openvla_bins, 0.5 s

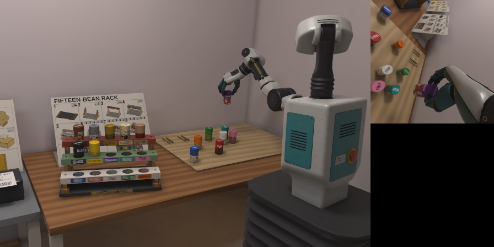R 217 -156 1812, -13 71 69, -98 2 -20, 32, tips 15 22 124, 24 69 126, 6 70 125, -10 42 56, -22 42 51. Base. Camera 612, 4 -96 -28

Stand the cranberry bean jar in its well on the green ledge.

117 100 107 128 116 125 46 128 128 128 128 128 128 128 128 128 128 128 128 128 128 128 128 128 128
